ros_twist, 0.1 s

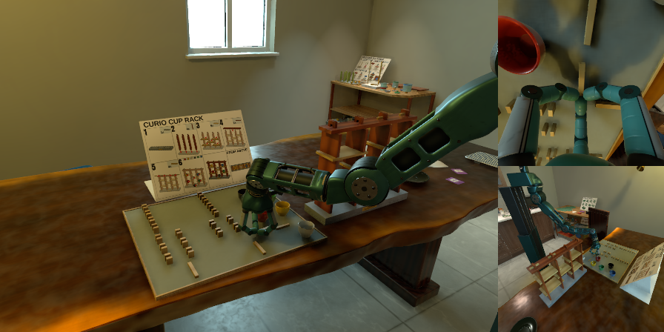R 568 -165 19, 0 0 -100, -38 93 0, 4, tips 0 -12 137, 11 7 137, -4 2 135. Base. Camera 347 660 605, 26 -88 -39, -96 -29 2

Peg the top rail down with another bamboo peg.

twist: {linear: {x: 0.000, y: -0.011, z: 0.137}, angular: {x: 0.00, y: 0.00, z: 0.00}}
gripper: {position: 0.000}
thumb: {thumb_x: 0.000, thumb_y: 0.000, thumb_z: 0.000}
index: {index_x: 0.000, index_y: 0.000, index_z: 0.000}
middle: {middle_x: 0.000, middle_y: 0.000, middle_z: 0.000}
cmd_vel: {linear: {x: 0.000, y: 0.000}, angular: {z: 0.00}}
